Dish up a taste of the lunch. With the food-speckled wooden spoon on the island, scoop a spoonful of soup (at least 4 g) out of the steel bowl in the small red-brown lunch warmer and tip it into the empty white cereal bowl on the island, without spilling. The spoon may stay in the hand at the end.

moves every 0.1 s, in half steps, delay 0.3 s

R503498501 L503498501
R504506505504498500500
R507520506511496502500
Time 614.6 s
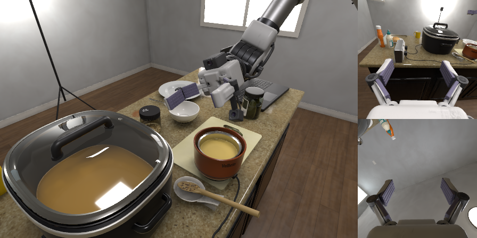C533 R501544326439507421571461442096e585484394 L522579188427507568567493574096e618519152

R512536510523490504500
R517548513530486506500
R519554517534484507500
R521556518537484508500
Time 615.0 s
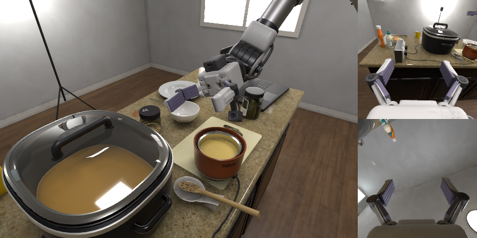C533 R502546327440511420572465441096e585484394 L522579188427507568567493574096e618519152

R521554518537482508500
R523554517537482508500
R523552517535482508500
R526552518535482508500
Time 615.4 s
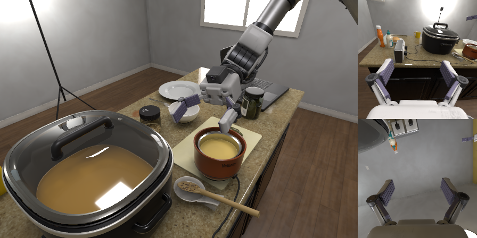C533 R505558330448527419580483443096e585488399 L522579188427507568567493574096e618519152

R526552518535480508500
R526552518537480508500
R526550518535480508500
R528548519535480508500
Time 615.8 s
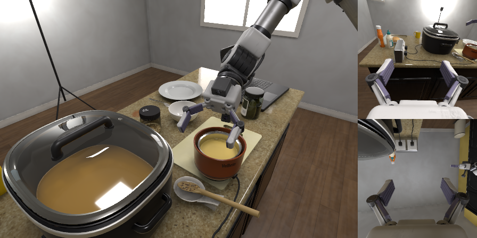C533 R510569333457544422588501452096e584490402 L522579188427507568567493574096e618519152

R528550519535480508500
R527548520535480508495
R527548520535480508500
R527546520535480508491
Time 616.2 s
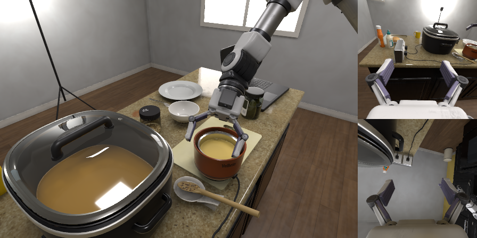C533 R515579337464560429593517468096e584491403 L522579188427507568567493574096e618519152

R527546520535480508500
R527546520535480508493
R524546519535480508500
R524544519536480510493
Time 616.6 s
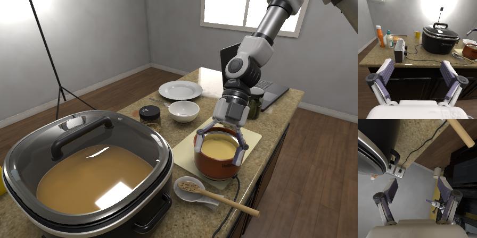C533 R520589341469574440595529487084e583490401 L522579188427507568567493574096e618519152

R523542517535478513500
R524542514532478512493
R524542513532478512500
R523540511531478514493
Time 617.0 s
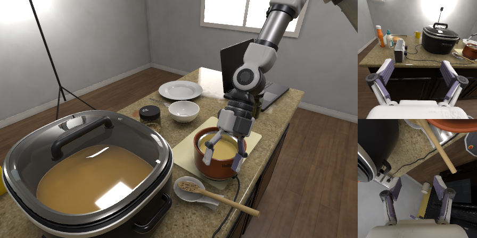C533 R524599344471585456593537509070e580489396 L522579188427507568567493574096e618519152

R525538504529476515500
R527536499525472516500
R531536491521470518500
R532536484520470518500
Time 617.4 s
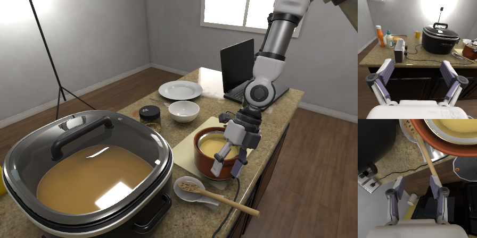C533 R529607346468590470585541532056e575489389 L522579188427507568567493574096e618519152

R533530479515474518500
R530524478507476514500
R522514485503484509500
R511506496
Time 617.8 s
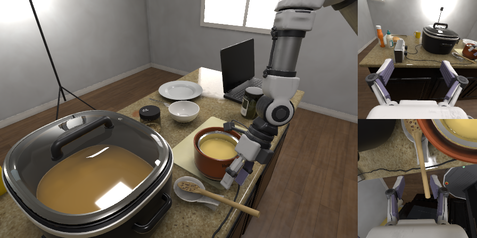C533 R534615343462590477571544555056e568491377 L522579188427507568567493574096e618519152

L504496505
hold
hold
hold
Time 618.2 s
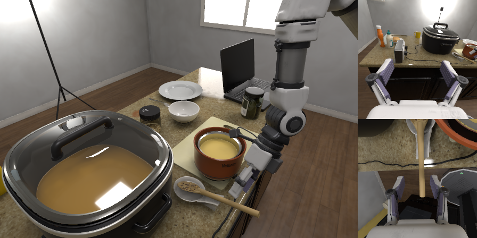C533 R538618340459588476563546562056e563493369 L522579188427507568567493574096e618519152

hold
R504498505
hold
R502500506
hold
R501500504
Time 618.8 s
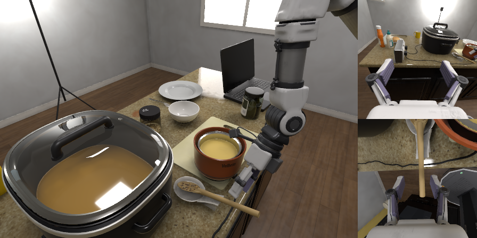C533 R538618341459588476563546562056e563493370 L522579188427507568567493574096e618519152

hold
R503500503
R501508502
R497520499498500501500
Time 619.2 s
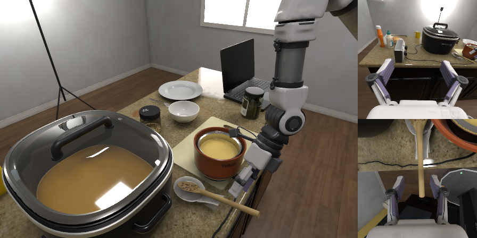C533 R538618341460588476563546562056e563493371 L522579188427507568567493574096e618519152

R490538495494500502500
R484552491491498505500
R481558490
R483554489496500501482
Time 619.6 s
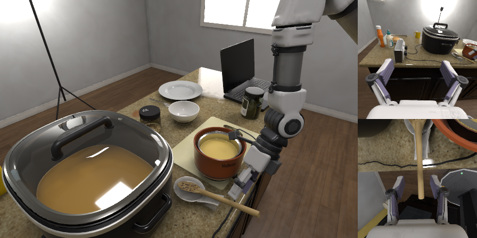C533 R537621340459588475563547562056e562495370 L523579188427507568567493574096e618519152

R488540491498500501500
R493524494
R498510501
hold
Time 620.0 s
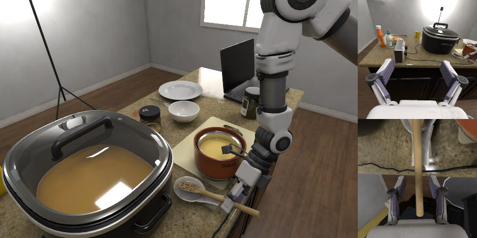C533 R533632338458586472562550560043e552506366 L522579189427507568567493574096e618518152

R503500503
R503500501500500500462
hold
hold
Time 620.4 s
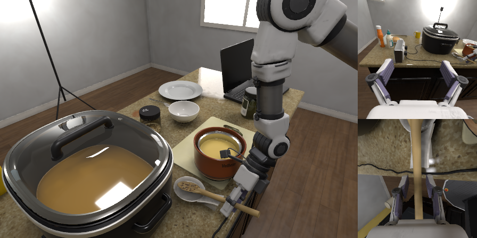C533 R533634337458586471562551560038e550510364 L522579188427507568567493574096e618519152

hold
R501496502
R497486499501504502500
R495474493503510503500
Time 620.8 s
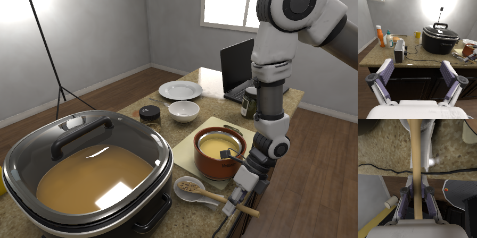C533 R533634337458586471562550560013e550510363 L522579188427507568567493574096e618519152

R492452484508516505500
R487432477511518507500
R483414476512520509500
R484408485510522509500
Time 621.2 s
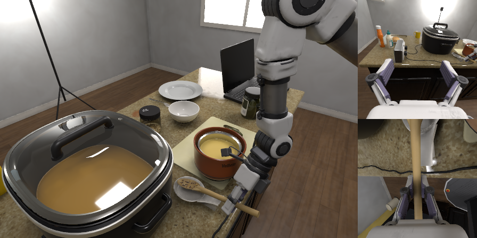C533 R532631336456586475564550558013e551507359 L522579189427507568567493574096e618519152

R482408498510524511500
R480416514510524511500
R478428532512526510500
R476440545514526508500
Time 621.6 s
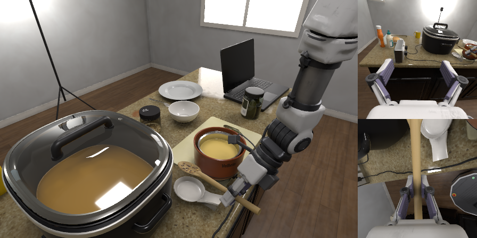C533 R528614332448585489569550552013e565492336 L522579188427507568567493574096e618519152

R481460552511526502500
R484476550508524499500
R488488549507522495500
R491494546506520493500
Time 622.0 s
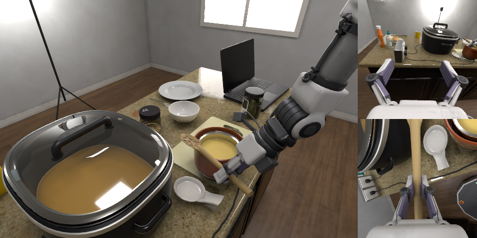C533 R523600338442582505575550544013e580482329 L522579188427507568567493574096e618518152

R494498543504520492500
R497502537502520493500
R498504535501520491500
R499506532498518490500
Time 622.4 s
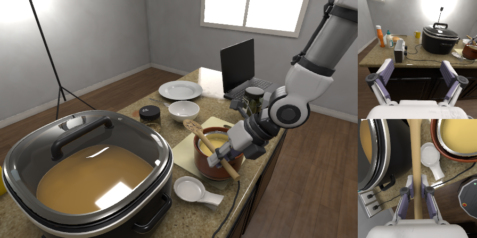C533 R521597347447583517582546533013e580479338 L522579188427507568567493574096e618518152

R501506527496518489500
R502504523493518488500
R504502518493518488500
R505502513491518488500
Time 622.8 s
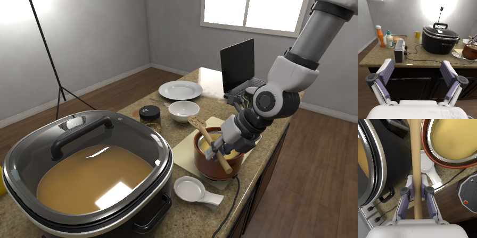C533 R520598354455587522589540521013e578479346 L522579188427507568567493574096e618518152

R507500508489518487500
R510498503486516486500
R512496498484516487500
R516494490482516485500
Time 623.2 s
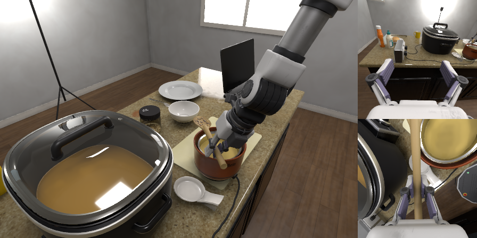C533 R520598356466591523594533508013e577480352 L522579188427507568567493574096e618518152

R519490482478516487500
R520488478476514487500
R518488480479512491500
R513490484485508493500
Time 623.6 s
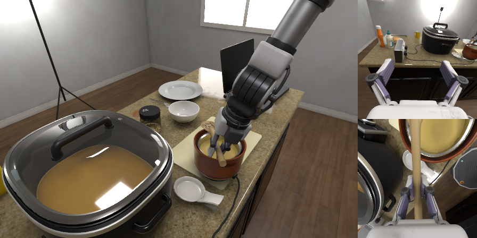C533 R522597355477596515597524494013e577479357 L522579188427507568567493574096e618519152

R508494493
R504498499
R503500503498500501500
hold
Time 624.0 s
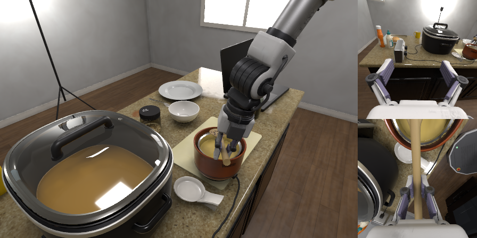C533 R525595350484599504597517484013e579478360 L522579188427507568567493574096e618519152

hold
R503500503
R501510504499506503500
R498520507496512506500
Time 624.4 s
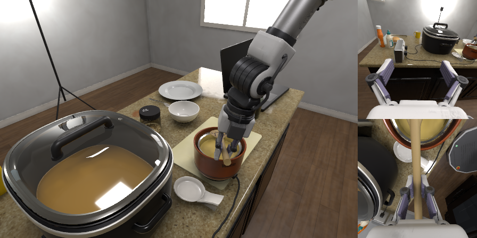C533 R525595350484599503597516484013e579478361 L522579188427507568567493574096e618519152

R497526514491514505500
R494526519489512504500
R496518518491508503500
R501512515491504503500
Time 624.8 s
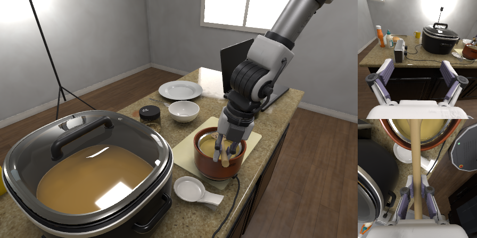C533 R525598351482598502596518478013e578479362 L522579188427507568567493574096e618519152

R507522512481500505500
R504540511478500504500
R503542501508500499500
R498534488548500491500
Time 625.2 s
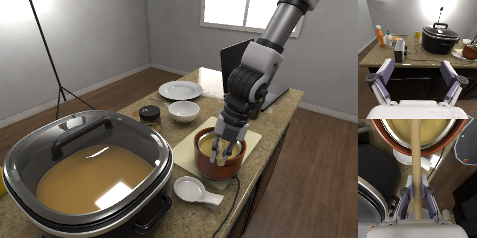C533 R524602354480598495594518472013e575482371 L522579189427507568567493574096e618518152

R498528477574500488500
R501534480586500483500
R503530497578500486500
R503498503537500495500
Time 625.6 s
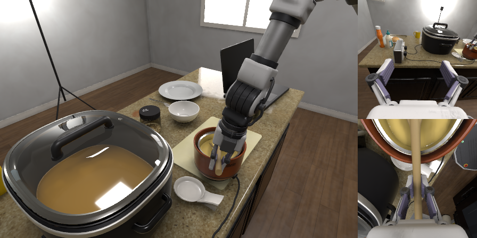C533 R523610354483598508595519475013e569486364 L522578190427507568567493574096e618518152

R504470505497498503500
R502470506484500504500
R503482501490500502500
hold
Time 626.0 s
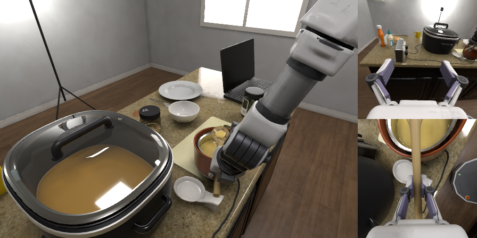C533 R523613351489588547596521483013e565496327 L522579187427507568567492574096e618518152

hold
hold
hold
hold
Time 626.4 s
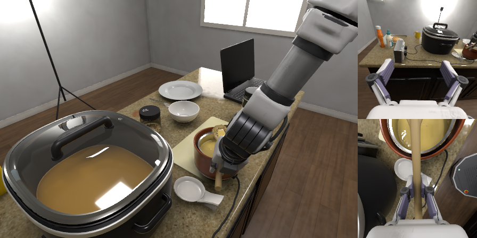C533 R523609351488590541596521482013e568491330 L523579189427507568567493574096e618518152

hold
hold
R503500503
hold
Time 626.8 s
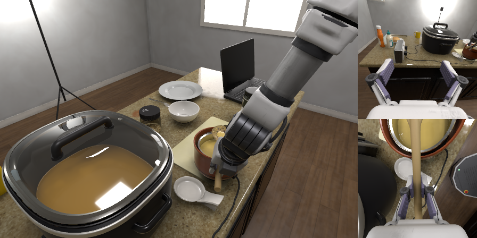C533 R523610351488591541596521482013e568491330 L522579189427507568567493574096e618518152

hold
hold
hold
hold
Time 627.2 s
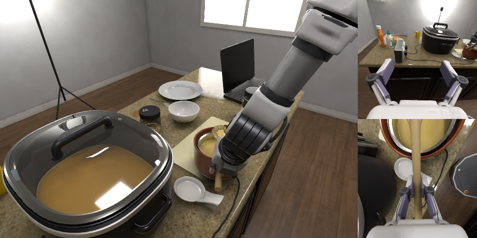C533 R523610351488590541596521482013e568491330 L522579188427507568567493574096e618518152

hold
hold
hold
hold
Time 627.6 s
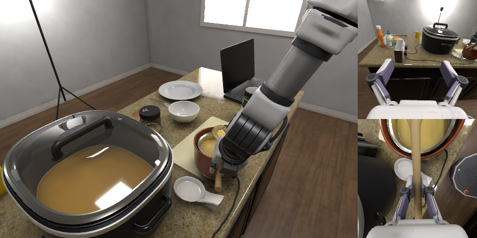C533 R524610351488591541596521482013e568491330 L522579188427507568567493574096e618518152

hold
hold
hold
hold
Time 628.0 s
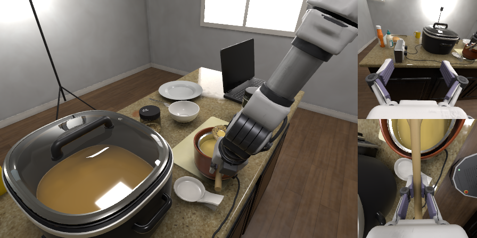C533 R524610351488590541596521482013e568491330 L522579188427507568567493574096e618518152

hold
hold
hold
R503494509500498500500
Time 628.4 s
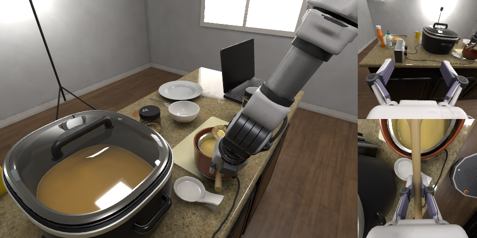C533 R524610351488590541596521482013e568491330 L522579188427507568567493574096e618518152

R506490517500496500500
R508482529500494500500
R506476540500492500500
R504472556500490500500
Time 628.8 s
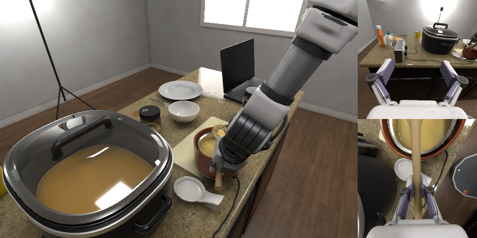C533 R524609352488591541596521483013e568491331 L522579188427507568567493574096e618518152

R501470568500488500500
R497470573500488500500
R495476574502488499500
R490482576502490499500
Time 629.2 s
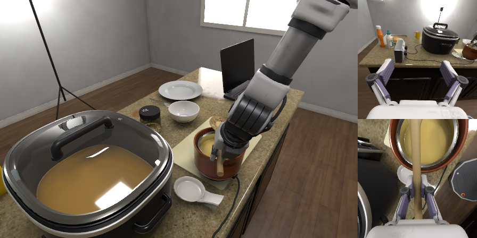C533 R524604360485591539597521489013e570486342 L522579188427507568567493574096e618518152

R483488576503492501500
R477492577503494501500
R477498577502494499500
R473502576
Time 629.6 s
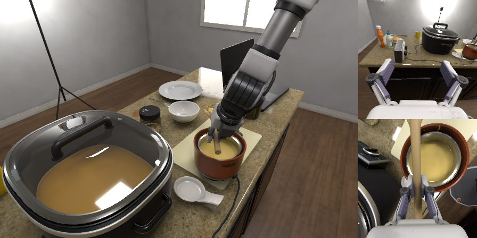C533 R523600375483591537598520496013e572484367 L522579188427507568567493574096e618519152

R474510575503496501500
R470516575
R469520573
R466524570
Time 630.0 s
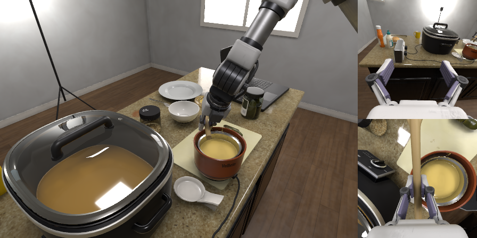C533 R517600390482591536598520500013e574489388 L522579189427507568567493574096e618519152

R467530567
R467532566500502500500
R466538564501504502500
R468544559503504501500
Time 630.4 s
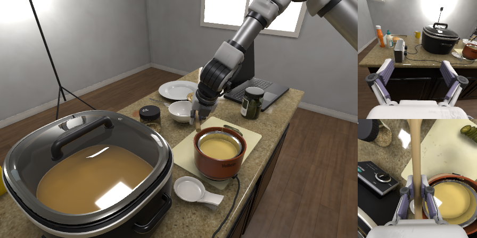C533 R511605404481591537598520501013e574498402 L522579189427507568567493574096e618519152

R469548556503504501500
R468550552501506502500
R472550546499506503500
R476536532491506505500
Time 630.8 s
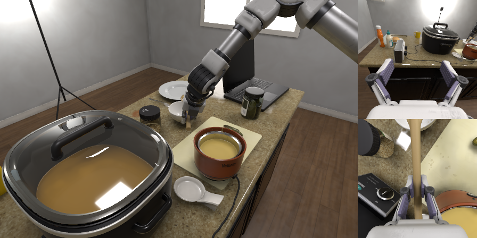C533 R504613417482591537598520499013e570508407 L522579189427507568567493574096e618519152

R486516520483504511500
R495494508475502513500
R501476504468502518500
R503468503466502519500
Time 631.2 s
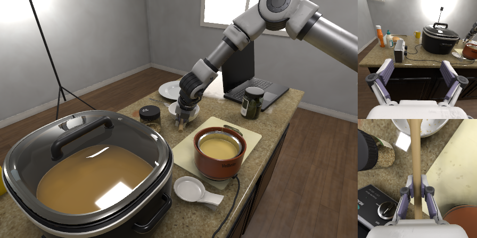C533 R498622425482592534597521494013e565517408 L522579189427507568567493574096e618519152

R501464508464504518500
R498462511463506516500
R500462513464506518500
R502464516466506517500
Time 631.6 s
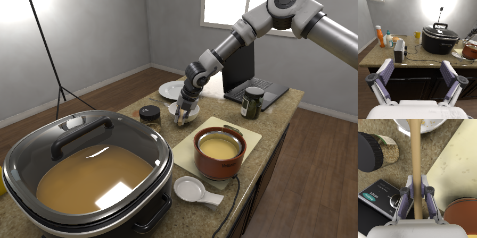C533 R497618426471595514594531487013e574518419 L523579189427507568567493574096e618519152

R503464520465508515500
R504462522465508515500
R502462523465510515500
R505464526465510515500
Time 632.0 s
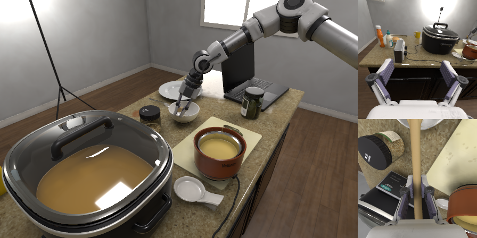C533 R497611429461591492589536474013e587522430 L522579189427507568567493574096e618519152

R503466531464512513500
R504472528468510512500
R503476525474510510500
R503480520479508508500
